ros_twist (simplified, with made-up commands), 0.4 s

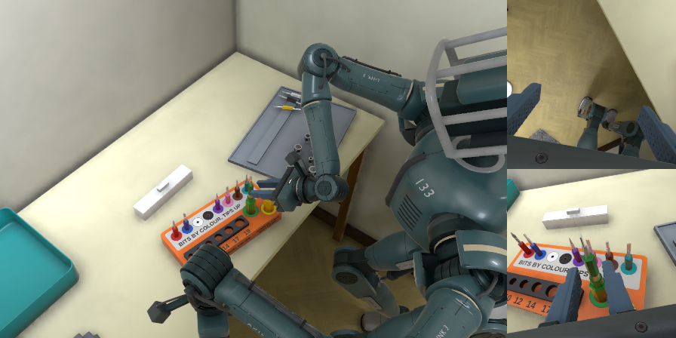R 461 -60 142, 82 -28 -50, -32 -95 0, 25. L 490 351 251, 0 0 -100, 26 -97 0, 110. Base. Camera 384 666 1060, 8 -65 -76, -99 -13 1

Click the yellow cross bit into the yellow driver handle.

right_twist: {linear: {x: -0.077, y: -0.102, z: 0.071}, angular: {x: 0.13, y: 0.38, z: 0.08}}
right_gripper: {position: 0.029}
left_twist: {linear: {x: 0.000, y: 0.000, z: 0.000}, angular: {x: 0.00, y: 0.00, z: 0.00}}
left_gripper: {position: 0.110}
cmd_vel: {linear: {x: 0.000, y: 0.000}, angular: {z: 0.000}}
